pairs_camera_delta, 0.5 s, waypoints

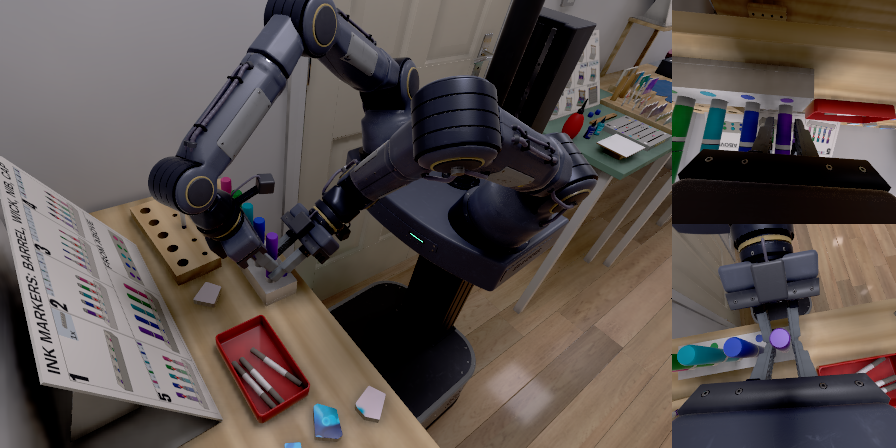R -124 59 728, 36 50 79, 50 61 -62, 28. L -119 81 756, -74 67 -4, 57 59 -57, 28. Base. Camera 631, 12 -75 -65

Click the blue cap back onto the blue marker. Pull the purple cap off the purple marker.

R: position x=+0 y=+0 z=+0 grip=-28 | L: position x=+0 y=+0 z=+0 rotation rx=+0.0 ry=+0.0 rz=+0.1 grip=-28 | base forward=+0 left=+0 turn_left=+0.0
